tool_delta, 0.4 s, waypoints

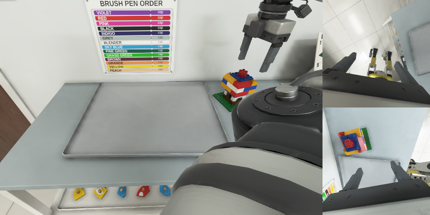R 281 207 459, 0 100 0, 33 0 -94, 80. L -359 61 -6, 0 100 0, 60 0 80, 110. Base. Head -53 41. Camera 447, 0 65 76, 100 0 0

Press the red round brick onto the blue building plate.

done
